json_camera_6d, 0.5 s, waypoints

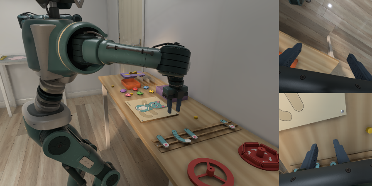R 168 82 885, 0 93 37, 92 -14 36, 38. L -430 -312 1317, -1 93 37, -64 -29 71, 110. Base. Camera 469, 1 -93 -37
{"right": {"position": [0.168, 0.082, 0.885], "rotation": [-0.387, -0.346, 0.855, 0.922, -0.143, 0.359], "gripper": 0.038}, "left": {"position": [-0.430, -0.312, 1.317], "rotation": [-0.766, 0.233, -0.599, -0.643, -0.288, 0.710], "gripper": 0.110}, "base": [0.000, 0.000, 0.000]}

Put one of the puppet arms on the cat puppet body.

{"right": {"position": [0.220, 0.139, 0.780], "rotation": [-0.378, -0.352, 0.856, 0.926, -0.134, 0.354], "gripper": 0.038}, "left": {"position": [-0.430, -0.312, 1.317], "rotation": [-0.766, 0.233, -0.599, -0.643, -0.289, 0.710], "gripper": 0.110}, "base": [0.000, 0.000, 0.000]}
